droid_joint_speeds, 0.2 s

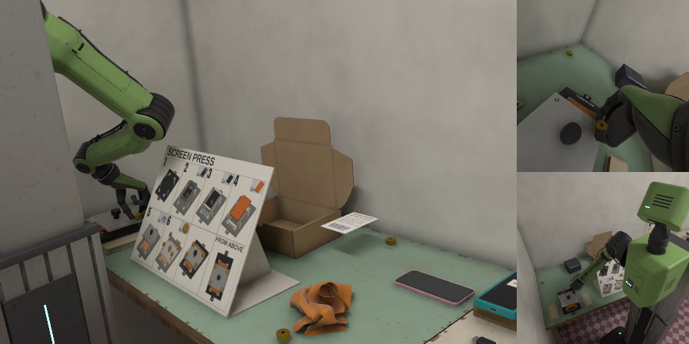R joints -31 39 106 -88 118, 218 -462 50, 0 -2 -100, -19 -98 2, 16, tips 15 33 123, 23 64 125, 6 64 124, -10 40 62. Torso joints 813. Base. Camera -1056 348 528, 67 -70 -26, -74 -67 -10

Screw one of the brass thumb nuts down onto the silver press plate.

[-0.74, 0.59, 0.09, 1.67, -1.07, 0.99, 0.000, 0.000, 0.000, 0.004, -0.002, 0.004, 0.000, -0.001, 0.003, 0.000, 0.001, -0.011, 0.000, 0.000, 0.000, 0.00]
